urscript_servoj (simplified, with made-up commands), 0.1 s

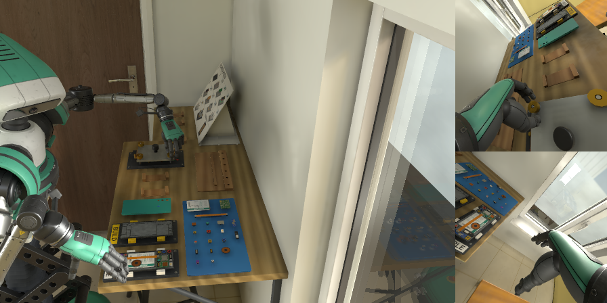R joints -4 46 60 135 71 -109 5, 322 -435 1029, 0 0 -100, 100 0 0, 96, tips 15 -12 123, 21 106 124, 4 106 125, -13 107 122, -28 104 102. L joints 63 75 -54 92 113 -69 -59, 498 341 906, 2 -1 -100, -38 93 -1, 36, tips 15 -21 125, 24 -72 126, 6 -73 125, -10 -41 65, -21 -38 58. Torso joints 222. Base. Camera 507 -1190 1761, 13 87 -48, 99 -13 3
right: servoj([-0.0752, 0.7998, 1.0491, 2.3565, 1.2427, -1.9048, 0.0843])
right: rq_move(0)
right: set_thumb([0.015, -0.012, 0.123])
right: set_index([0.021, 0.106, 0.124])
right: set_middle([0.004, 0.106, 0.125])
right: set_ring([-0.013, 0.107, 0.122])
right: set_little([-0.028, 0.104, 0.102])
left: servoj([1.1048, 1.3123, -0.9502, 1.6127, 1.9660, -1.2081, -1.0308])
left: rq_move(159)
left: set_thumb([0.015, -0.021, 0.125])
left: set_index([0.024, -0.072, 0.126])
left: set_middle([0.006, -0.073, 0.125])
left: set_ring([-0.010, -0.041, 0.065])
left: set_little([-0.021, -0.038, 0.058])
set_torso([0.222])
set_base([0.000, 0.000, 0.0000])

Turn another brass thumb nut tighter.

right: servoj([-0.0752, 0.7991, 1.0503, 2.3568, 1.2431, -1.9054, 0.0837])
left: servoj([1.1287, 1.3264, -0.9296, 1.6291, 1.9694, -1.2400, -0.9969])
left: rq_move(158)
left: set_thumb([0.016, -0.022, 0.125])
left: set_index([0.024, -0.073, 0.126])
left: set_ring([-0.010, -0.040, 0.066])
left: set_little([-0.021, -0.039, 0.059])
set_base([0.000, 0.000, -0.0002])
